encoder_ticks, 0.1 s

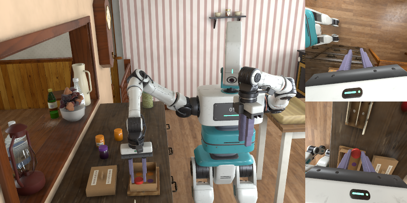R joints -22 133 0 93 -48 67 -3, 426 -473 97, 0 0 -100, 9 -100 0, 40. L joints 124 -10 -92 38 -62 111 -22, 483 -45 297, 0 0 -100, 96 26 0, 32. Torso joints 350. Base. Camera 1469 -366 837, -94 -3 -35, -1 100 -5
1802,3558,2050,3104,1497,2809,2016,40,3455,1931,1003,2483,1339,3306,1802,32,350,0,0,2048

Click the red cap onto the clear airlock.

1806,3557,2048,3107,1496,2808,2017,28,3456,1933,1004,2488,1339,3305,1805,32,350,-23,0,2048
